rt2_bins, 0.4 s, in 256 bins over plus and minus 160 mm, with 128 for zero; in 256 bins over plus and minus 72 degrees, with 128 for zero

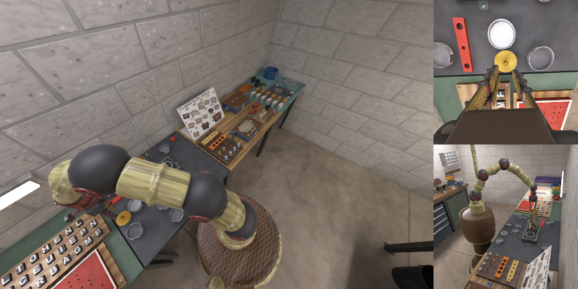R 570 348 136, -1 -1 -100, -100 0 1, 31. Base. Camera 26 140 960, 40 -48 -78, -77 -64 1

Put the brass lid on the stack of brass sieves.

0 128 127 87 128 128 128 178 128 128 128
